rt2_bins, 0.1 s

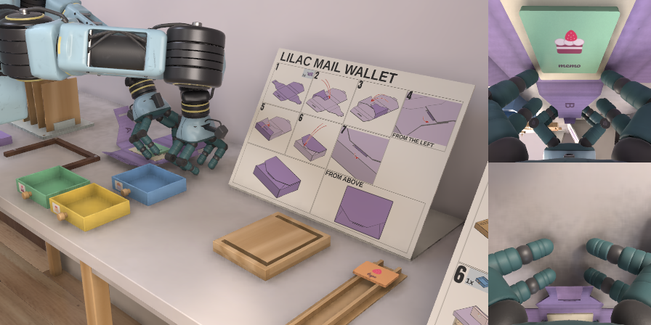R 415 -256 -5, 0 -2 -100, -100 3 0, 29, tips 19 -22 110, 19 23 109, -19 23 110, -19 -23 110. L 418 -147 20, -2 -53 -85, 100 -4 0, 64, tips 19 40 124, 19 -40 124, -19 -41 124, -19 40 124. Base. Camera -409 -1157 521, 68 63 -38, 68 -73 0

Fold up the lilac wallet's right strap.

0 128 129 131 134 128 128 199 128 127 128 128 129 127 128 128 128 128 128 128 128 128 128 128 128 128 111 128 128 128 128 128 128 128 128 128 128 128 128 128 128 128
